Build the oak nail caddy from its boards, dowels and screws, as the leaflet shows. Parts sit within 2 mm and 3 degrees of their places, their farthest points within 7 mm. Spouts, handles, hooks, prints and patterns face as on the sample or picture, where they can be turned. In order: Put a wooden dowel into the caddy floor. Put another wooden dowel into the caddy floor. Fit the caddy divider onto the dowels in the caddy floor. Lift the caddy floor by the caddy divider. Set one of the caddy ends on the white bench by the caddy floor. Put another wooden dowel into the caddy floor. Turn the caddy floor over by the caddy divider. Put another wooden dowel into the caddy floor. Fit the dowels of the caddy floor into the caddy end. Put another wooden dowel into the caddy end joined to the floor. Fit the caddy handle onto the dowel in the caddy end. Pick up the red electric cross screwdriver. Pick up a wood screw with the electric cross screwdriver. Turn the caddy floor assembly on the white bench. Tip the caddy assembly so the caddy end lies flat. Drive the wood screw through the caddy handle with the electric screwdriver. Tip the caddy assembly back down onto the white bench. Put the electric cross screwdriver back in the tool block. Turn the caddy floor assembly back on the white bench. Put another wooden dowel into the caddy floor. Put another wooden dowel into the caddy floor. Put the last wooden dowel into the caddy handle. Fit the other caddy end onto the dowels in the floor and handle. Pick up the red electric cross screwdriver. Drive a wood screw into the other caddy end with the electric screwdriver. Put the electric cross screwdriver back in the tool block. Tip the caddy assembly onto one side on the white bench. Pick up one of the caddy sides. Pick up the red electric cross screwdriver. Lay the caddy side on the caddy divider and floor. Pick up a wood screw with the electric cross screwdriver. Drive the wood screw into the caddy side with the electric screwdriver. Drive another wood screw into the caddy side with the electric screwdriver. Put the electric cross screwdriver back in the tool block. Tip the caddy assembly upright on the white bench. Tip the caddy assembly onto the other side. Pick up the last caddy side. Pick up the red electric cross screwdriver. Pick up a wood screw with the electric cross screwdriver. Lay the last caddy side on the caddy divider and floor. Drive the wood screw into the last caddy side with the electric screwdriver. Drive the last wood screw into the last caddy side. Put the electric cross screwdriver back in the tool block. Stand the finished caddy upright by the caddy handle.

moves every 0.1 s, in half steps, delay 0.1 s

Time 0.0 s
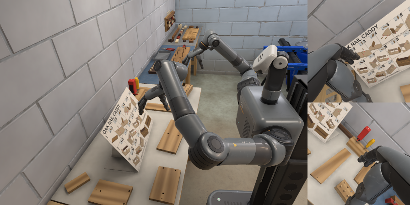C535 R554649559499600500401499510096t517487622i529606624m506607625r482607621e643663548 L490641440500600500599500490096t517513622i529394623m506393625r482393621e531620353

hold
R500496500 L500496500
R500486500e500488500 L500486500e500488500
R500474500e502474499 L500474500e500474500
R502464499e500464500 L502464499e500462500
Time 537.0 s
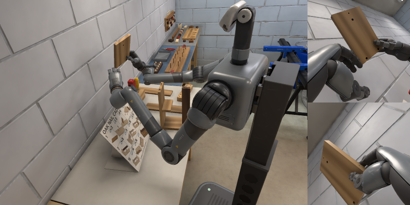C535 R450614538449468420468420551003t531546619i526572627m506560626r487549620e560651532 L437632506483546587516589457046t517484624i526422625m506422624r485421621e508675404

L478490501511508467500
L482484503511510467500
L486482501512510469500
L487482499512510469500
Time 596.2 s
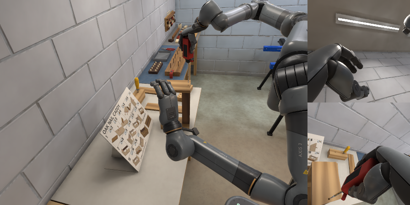C535 R536596500496600505437493577035t518520623i526572625m506572624r486566620e630563529 L499598409461491591489599504041t517482623i526424625m506424624r485423621e582626314

R500504500
hold
hold
hold
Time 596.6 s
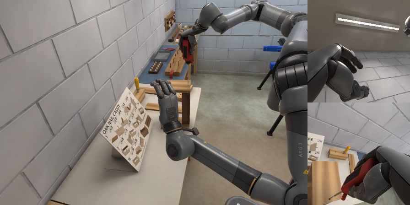C535 R536597500495600505437493577035t518520623i526572625m506572624r486566620e630563529 L499599409461491592489599504041t517482623i526424625m506424624r485423621e582626314

Rt506551475r500494498
hold
R503496500
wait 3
R503500498
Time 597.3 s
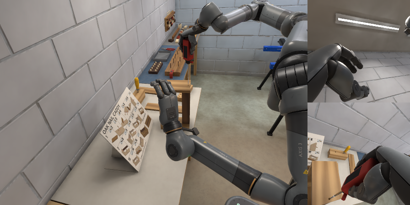C535 R536597501495600505437493577035t517520623i526572625m506572624r486566620e631563529 L499598409461491591489599504041t517482623i526424625m506424624r485423621e582626314

R504502499
R503506500498502501500
R502510499
R502512499
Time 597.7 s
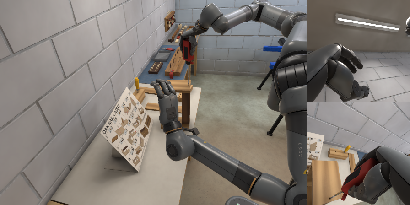C535 R536599500495600504438493578035t517520623i526572625m506572624r486566620e631564529 L499598409461491591489599504041t517482623i526424625m506424624r485423621e582626314

R502512499
R502512499
R502510499
R502506499
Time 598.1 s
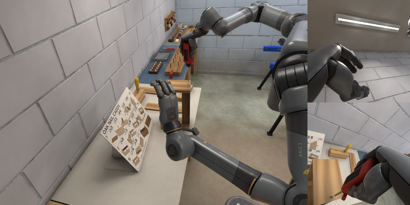C535 R537602501495600504438494578035t517520623i526572625m506572624r486566620e631565529 L499599409461491591489599504041t517482623i526424625m506424624r485423621e582626314

R502502499
R502500499
R500500500
R500500500
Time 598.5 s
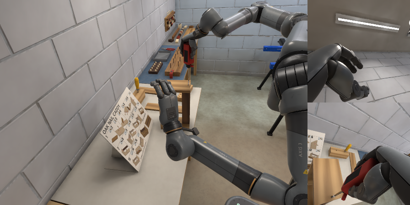C535 R537603501495600504438493578035t517520623i526572625m506572624r486566620e631566529 L499598409461491591489599504041t517482623i526424625m506424624r485423621e582626314

hold
hold
R502498499
hold
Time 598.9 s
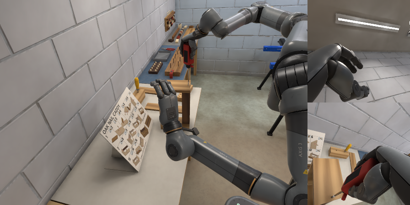C535 R537603501495600504438493578035t517520623i526572625m506572624r486566620e631566529 L499599409461491591489599504041t517482623i526424625m506424624r485423621e582626314

hold
hold
R499498498
R499502498
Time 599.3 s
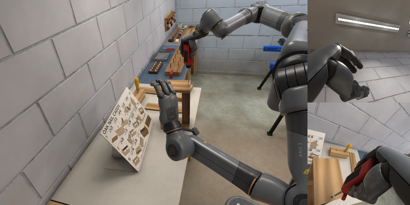C535 R536603500495600504438493578035t517520623i526572625m506572624r486566620e631566529 L499598409461491591489599504041t517482623i526424625m506424624r485423621e582626314

R499504498
R502506499
R502508499
R501510502
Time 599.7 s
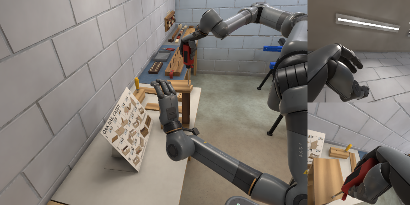C535 R536604500494600505438493578035t517520623i526571625m506572624r486566620e631567529 L499598409461491591489599504041t517482623i526424625m506424624r485423621e582625314

R501512502
hold
R501514502
hold
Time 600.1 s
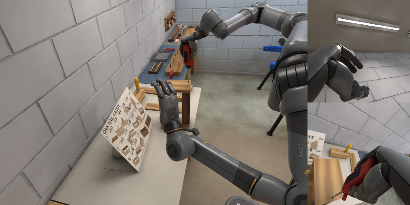C535 R536604500494600505438492578035t517520623i526571625m506572624r486567620e631567529 L499598409461491591489599504041t517482623i526424625m506424624r485423621e582625314

hold
R500512503
R500512503
hold
